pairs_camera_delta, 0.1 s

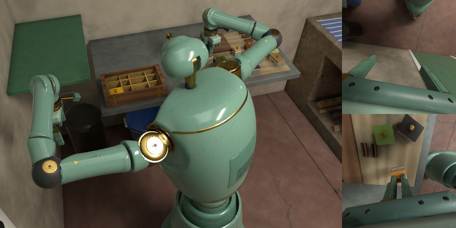R 193 -307 1654, 2 69 73, 50 62 -60, 12. L -403 58 1197, 2 70 72, 18 70 -69, 110. Base. Camera 1124, -2 -69 -72

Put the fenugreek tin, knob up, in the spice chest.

R: position x=-57 y=+0 z=-12 rotation rx=-0.2 ry=-6.6 rz=-6.9 grip=-12 | L: position x=-1 y=+0 z=+0 rotation rx=+0.0 ry=+0.0 rz=+0.0 | base forward=+0 left=+0 turn_left=+0.0
